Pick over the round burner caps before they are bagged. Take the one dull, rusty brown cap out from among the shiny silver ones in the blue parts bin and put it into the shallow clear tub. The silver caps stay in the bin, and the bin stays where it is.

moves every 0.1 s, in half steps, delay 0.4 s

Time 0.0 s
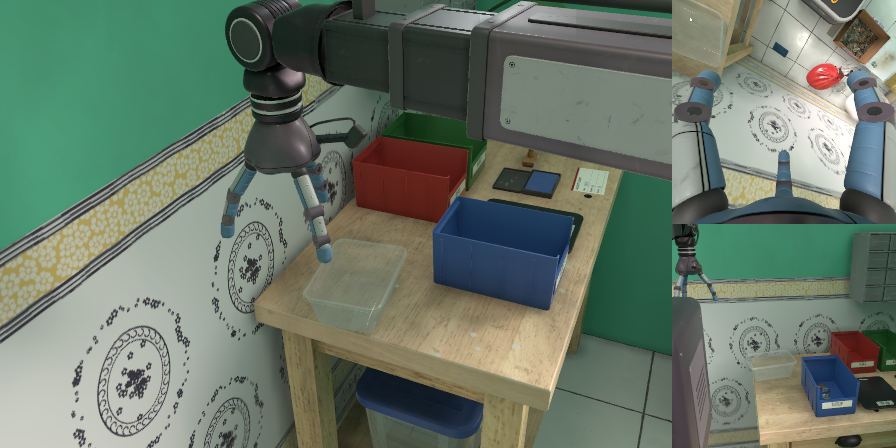C531 R480608426500600500455500411142t500418647i571541647m429541647e500547411

hold
R505500515499502506500t500506500i495497500m505497500
R512498538494504513500t500512500i490494500m510494500
R523496570491506525500t500511500i490494500m510494500
R533492595489508533500t500509499i491495499m509495499
R541488612490510539500t500506500i491495500m509495500
R549484619490512539500t500505500i490495500m510495500
R552482621494512536500t500506500i490494500m510494500
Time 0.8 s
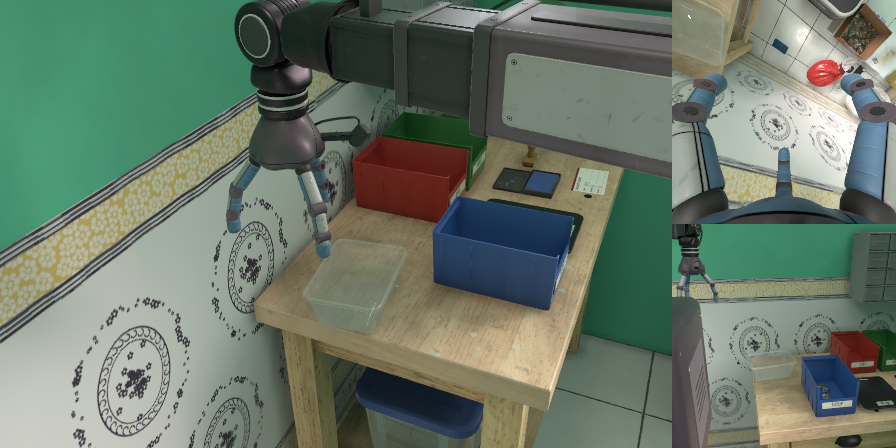C531 R481608429496600498454497411130t500427647i563536647m437536647e502547413

R558480620496512533500t500507500i490494500m510494500
R561480618500512531500t500508500i490494500m510494500
R566478614500512526500t500508500i490494500m510494500
R570480611502512523500t500508500i490494500m510494500
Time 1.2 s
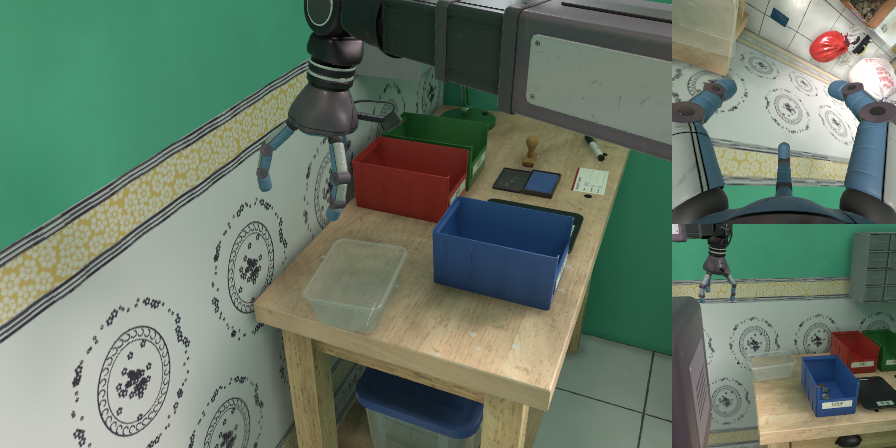C531 R487606447474596493451481415108t500435647i552530647m448530647e517546430

R574480609504512521500t500508500i490494500m510494500
R578484607505512519500t500508500i489494500m511494500
R582484604507512516500t500510500i489494500m511494500
R586488600506512513500t500512500i489494500m511494500
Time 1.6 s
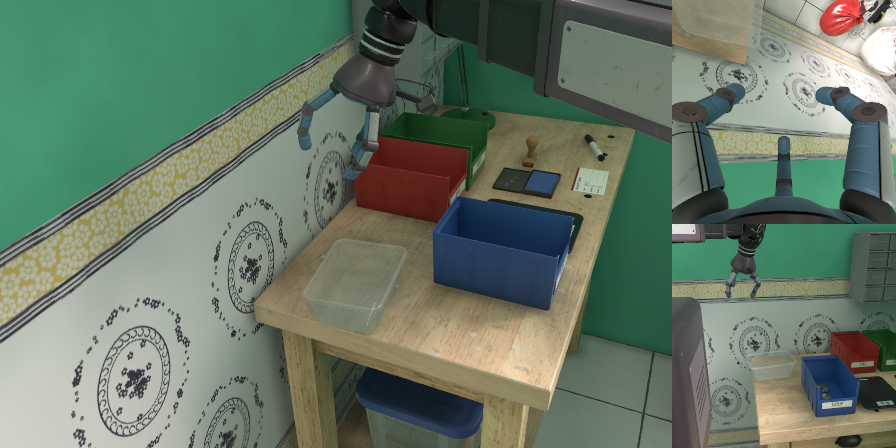C531 R497602467458590494449471419083t500445647i540523647m460523647e533547447

R588488597505514510500t500512500i489494500m511494500
R592490594506514509500t500512500i489493500m511493500
R594492591507514507500t500513500i489493500m511493500
R598492589507512504500t500513500i490494500m510494500
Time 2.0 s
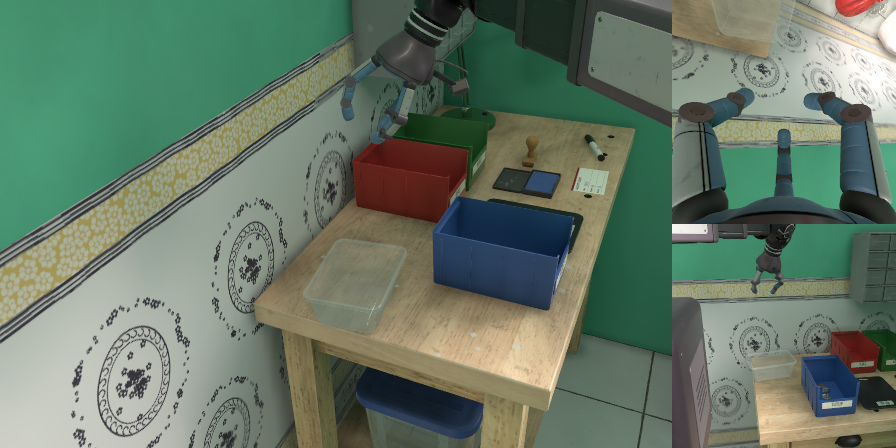C531 R510599485448585500447468421057t500456647i528516647m472516647e549547460

R600494585506512501500t500513499i494497499m506497499
R604496583506512501500t500513500i496498499m504498499
R604498578507512500500t500504499i493496497m507496497
R596500569507510500500t500511494i482490489m518490489
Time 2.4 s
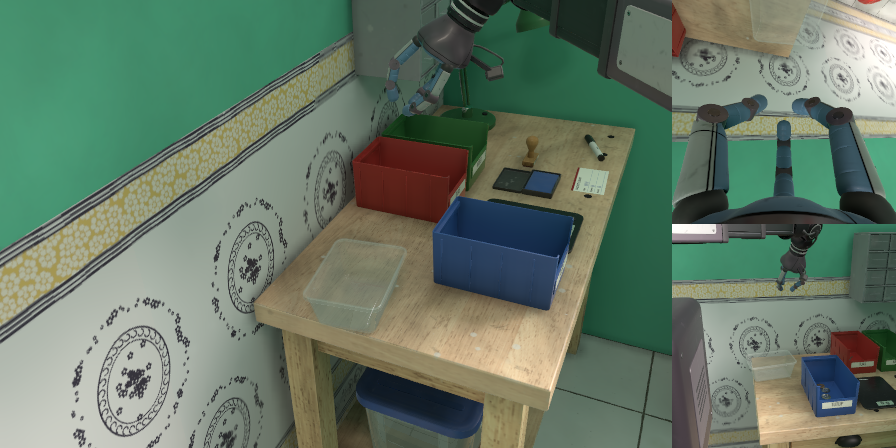C531 R525597501443582507443467425027t500472647i515509647m485509647e563547472

R580500554506508499500t500504500i501500500m500500501
R553500535503506499500t500507498i494497496m506497496
R529500518t500506498i492497495m508497495
Rt500499502i503503502m496503502
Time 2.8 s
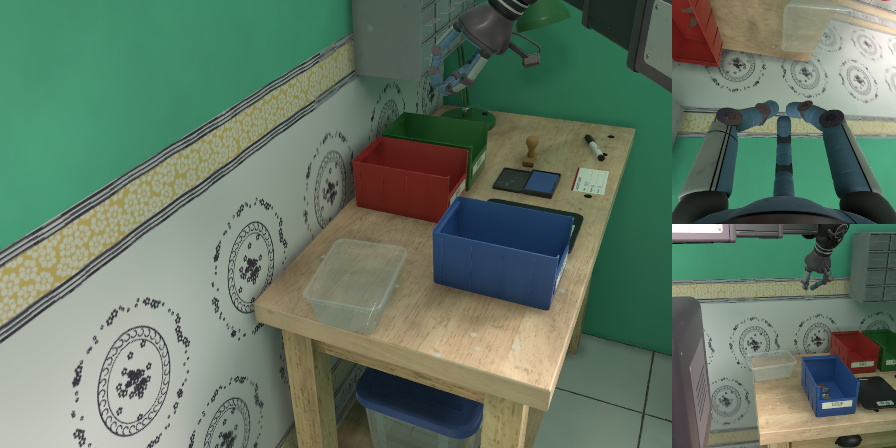C531 R543597516443581514439469427007t500484646i508505645m492505645e578546481

R502500501
hold
hold
hold
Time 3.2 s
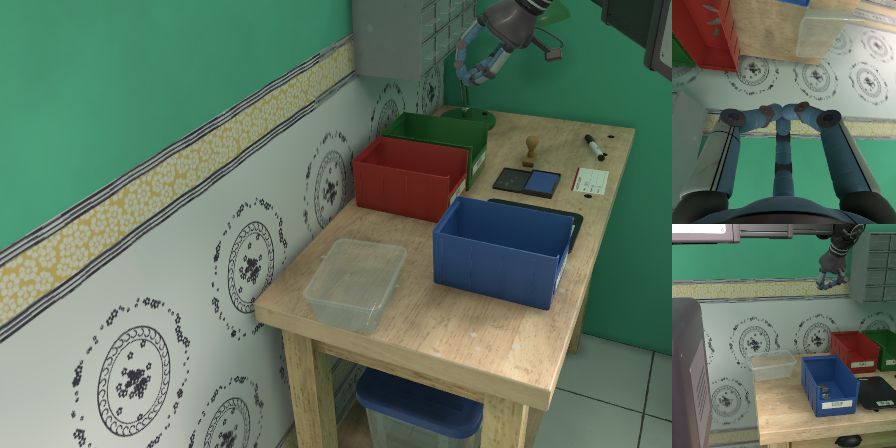C531 R552597522444581517436471429000t500490644i506502644m494502644e587547486

R500504500
R500514500e500514500
R500526500e500526500
R500538500e500538500
R500548500e497546501
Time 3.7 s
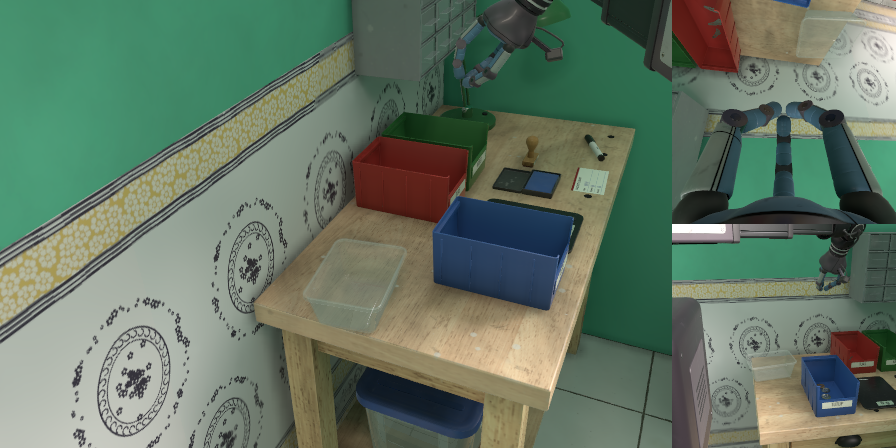C531 R552597522444581517436471429008t500488647i510506646m490506647e587547486

R500558500e497552501
R500568500e493556503
R500570500e493558503
R500568500e494558501
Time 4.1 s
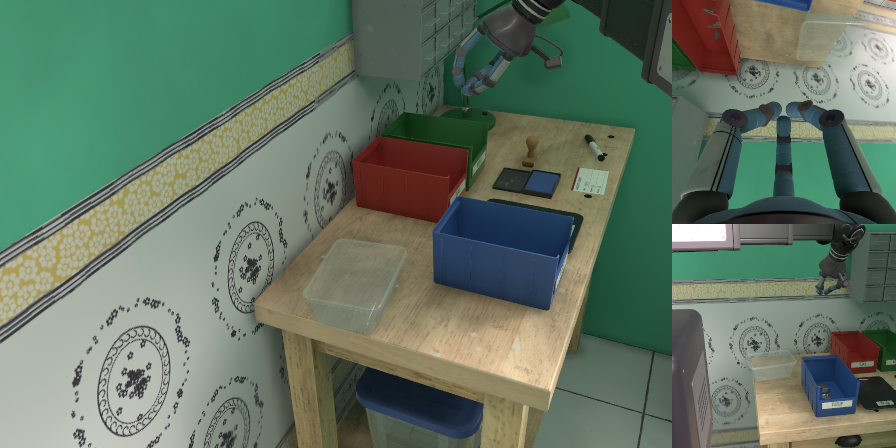C531 R552601522444581517436471429008t500488647i510506646m490506647e587550486

R500568500e497558501
R500566500e497558501
R500566500e497558501
R500566500e498558499
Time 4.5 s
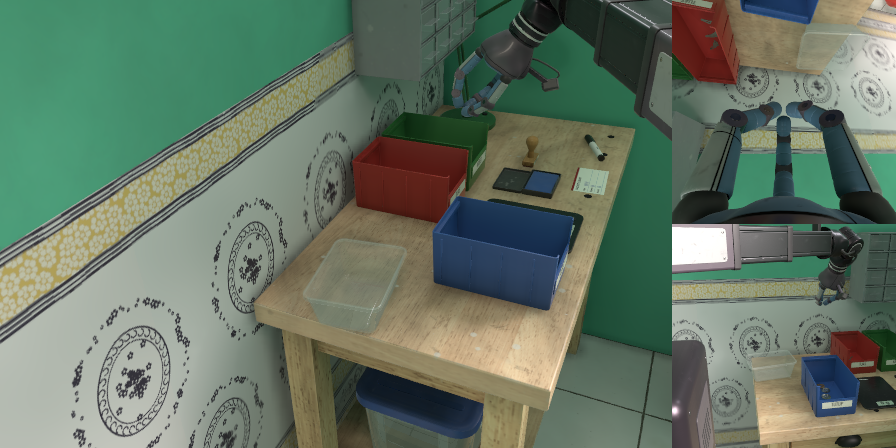C531 R552611522445582517436471429008t500488647i510506646m490506647e586560486

R500564500e498558499
R500564500e500558500
R500564500e500558500
R500564500e498558499
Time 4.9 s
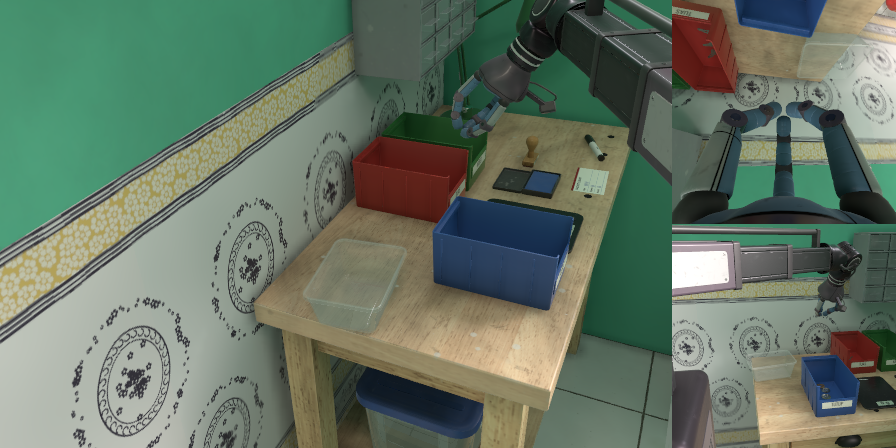C531 R552621522446582516435472429008t500488647i510506646m490506647e586570487

R500568500e497558501
R500566500e497558501
R500568500e497558501
R500566500e497558501
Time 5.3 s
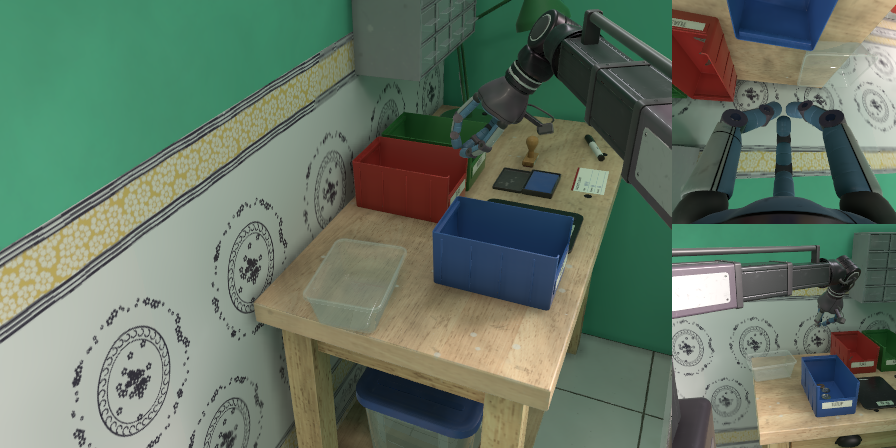C531 R552631522445582517436471429008t500488647i510506646m490506647e586580487

R500566500e498558499
R500566500e498558499
R500564500e500558500
R500564500e500558500
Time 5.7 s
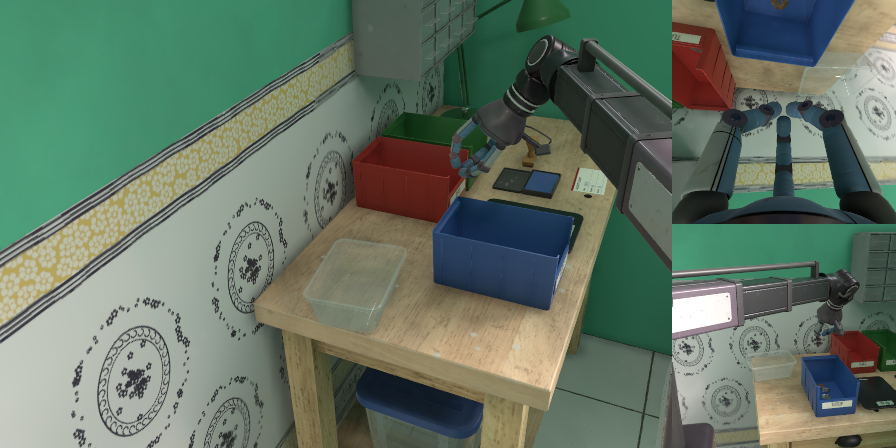C531 R552641522446582516435472429008t500488647i510506646m490506647e586590487

R500562500e501558498
R500554500e504558498
R500544500e504548498
R500530500e504534498
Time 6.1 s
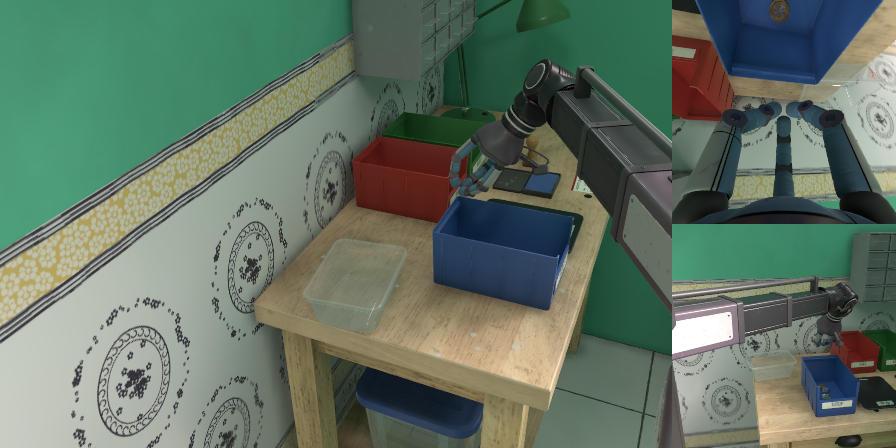C531 R552651522446582516436472429008t500488647i510506646m490506647e586600487

hold
hold
hold
R509500508500502500500
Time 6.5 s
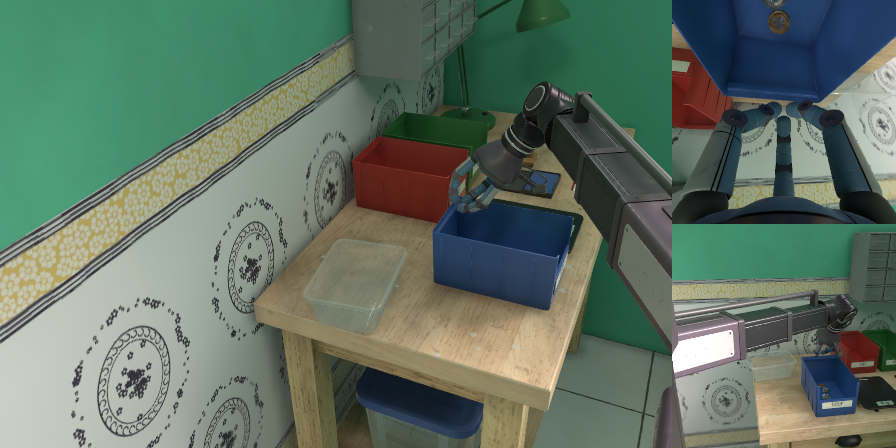C531 R552660522444581517436471429008t500488647i510506646m490506647e587609486

R518500516500504500500
R518502516
hold
hold
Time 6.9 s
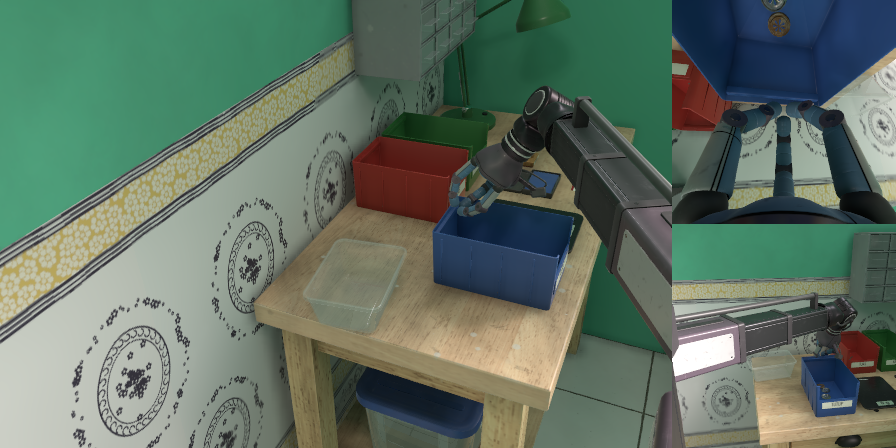C531 R552661522444581517436471429008t500488647i510506646m490506647e587611486

hold
hold
R500502500
R500512500e500512500
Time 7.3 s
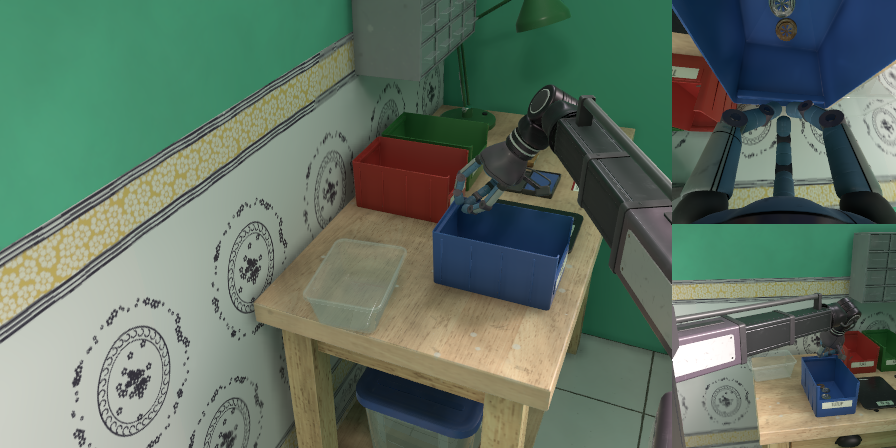C531 R554661524444581518435471430008t500488647i510506646m490506647e589611488

R500528500e500528500
R500548500e497544501
R500564500e494554501
R500572500e492558502
R500570500e494558501
R500568500e497558501
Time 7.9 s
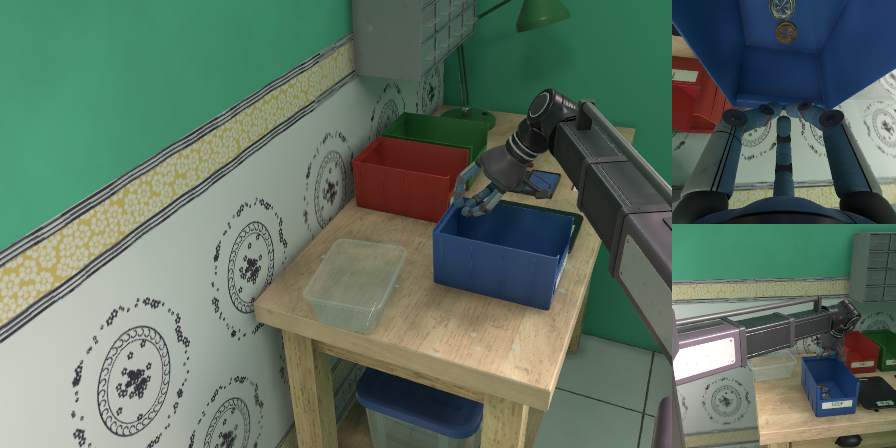C531 R554664524444581518435471430008t500488647i510506646m490506647e589613488

R500566500e498558499
R500566500e497558501
R500566500e497558501
R500566500e500558500
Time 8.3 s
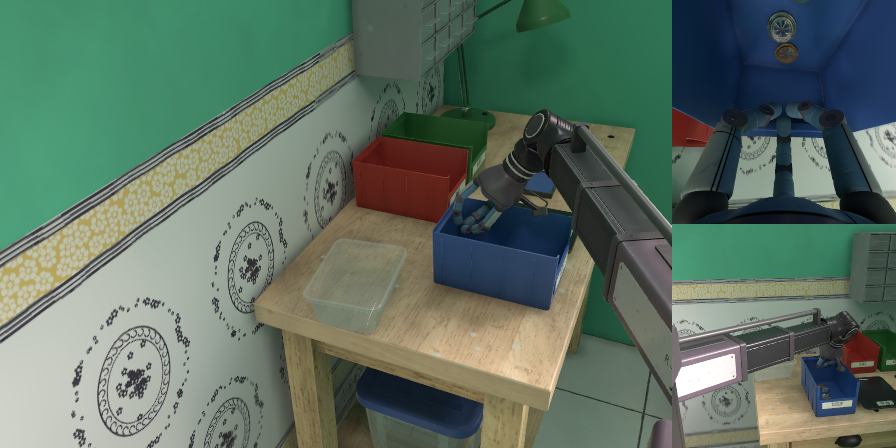C531 R554674524446582517434472430008t500488647i510506646m490506647e588623488

R500558500e503558499
R500544500e506550499
R500526500
hold
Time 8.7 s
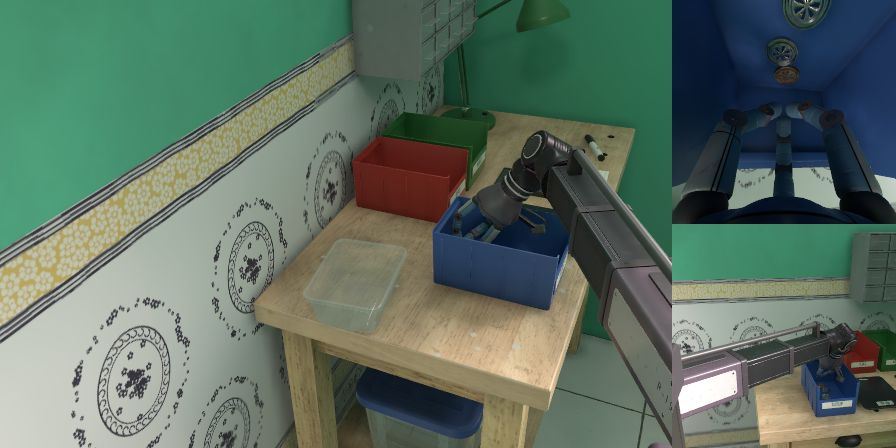C531 R554684524446582517434472430008t500488647i510506646m490506647e588633488

hold
hold
R498502499499500497500
R496506500499500494500
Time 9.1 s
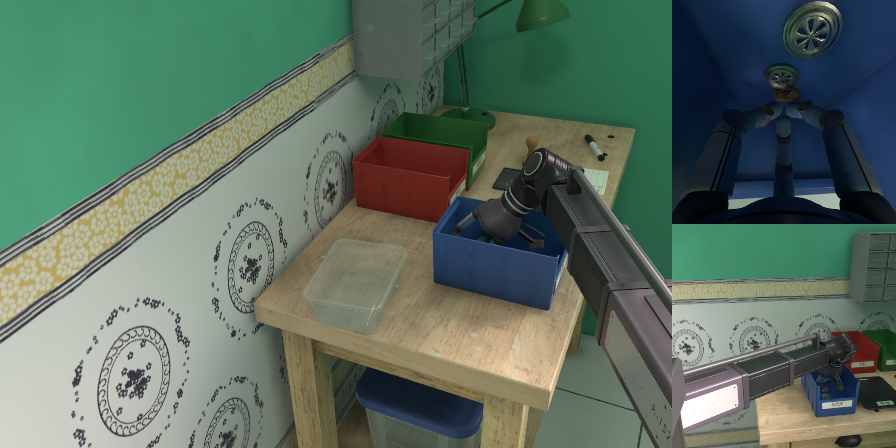C531 R554691524444581518435471430008t500488647i510506646m490506647e589641488

R494510499498500492500
R494510499496500491500
R495510497496500491500
R497508498
R498508499497500493500
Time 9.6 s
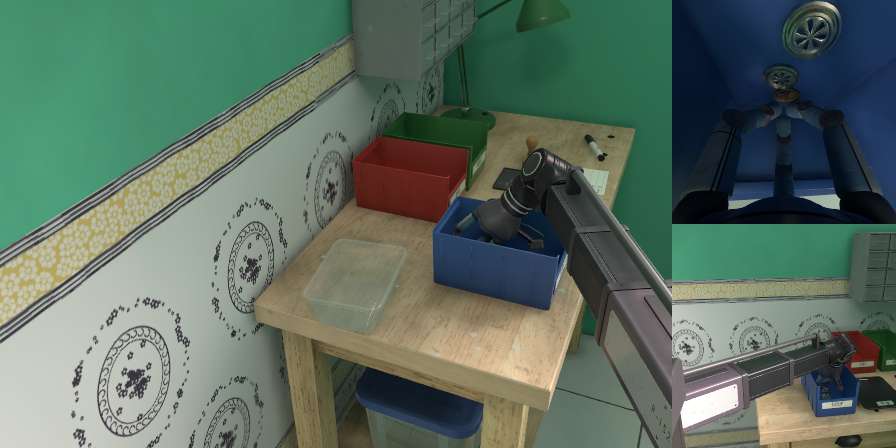C531 R554692524445582518435471430008t500488647i510506646m490506647e588641488

R499506502499500494500
R499508502499500494500
R500508500499500494500
R498498499499500502500
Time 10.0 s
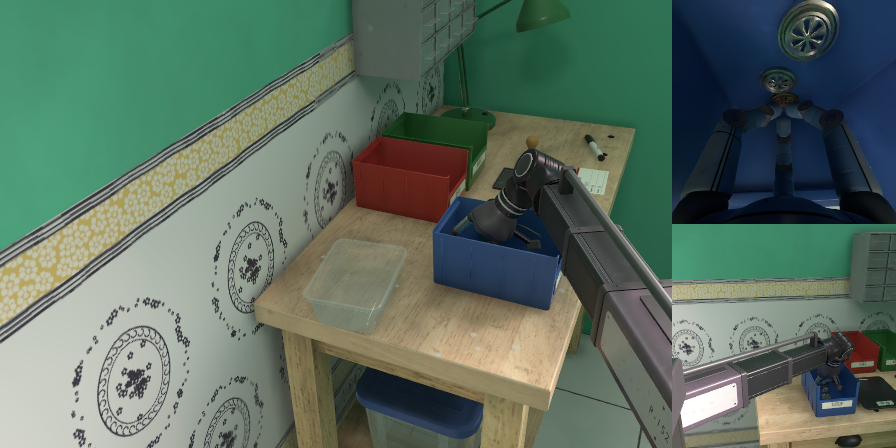C531 R553693523449585516433473431008t500488647i510506646m490506647e585641489

hold
Rt500495502i502500501
R500498500
Rt500497501
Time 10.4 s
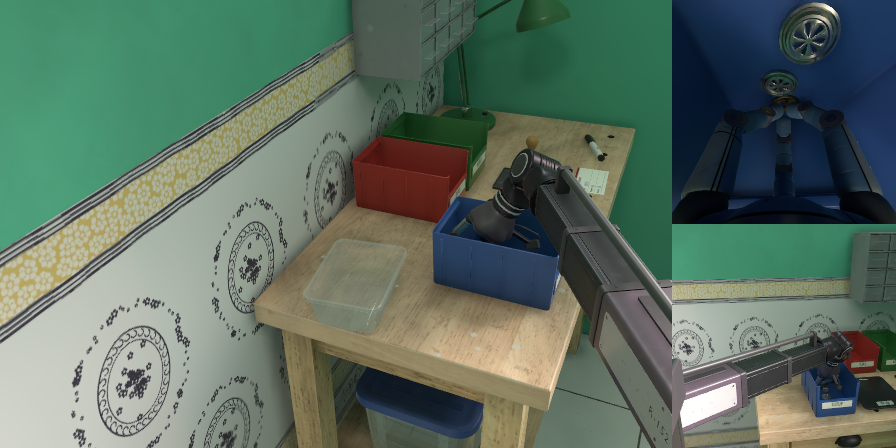C531 R553694524452586516432475431005t500491645i509506646m490506647e584641489

hold
hold
R500502500501500498500
R504502498
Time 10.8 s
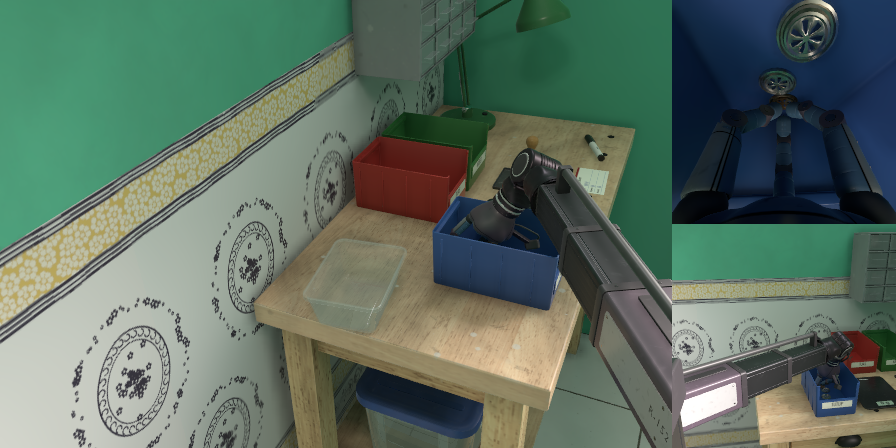C531 R553694523451586515433474431008t500488647i510506646m490506647e585641489

R511502493
R517502487
R518500485t500497501
R513500482
R512500481
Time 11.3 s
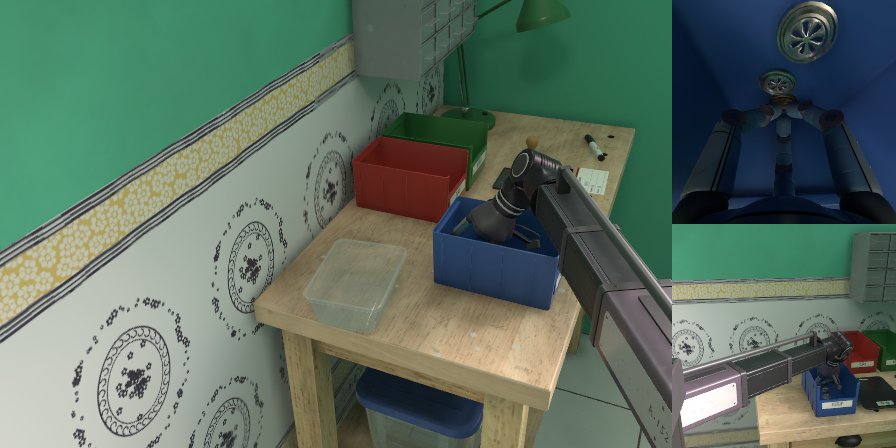C531 R553694523451586516433475431007t500489646i510506647m490506647e585641489

R508500479
R506500478
R503500480
R501500487t500498502
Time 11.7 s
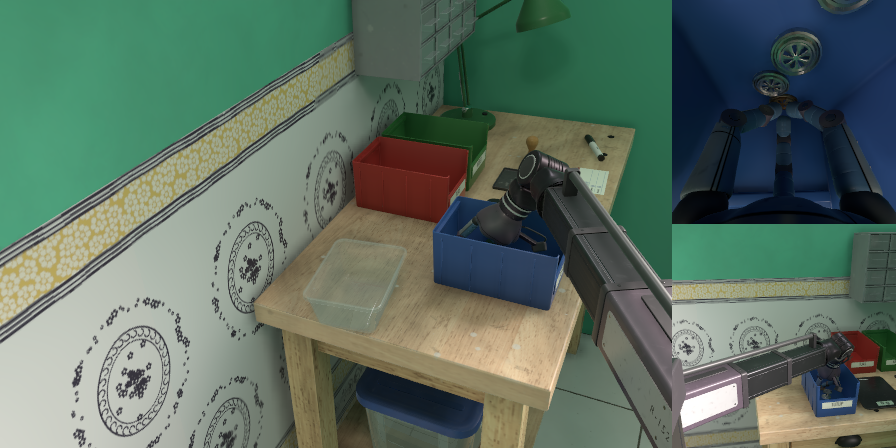C531 R556694521451586516433475431008t500488646i510506647m490506647e587641487

hold
hold
hold
hold
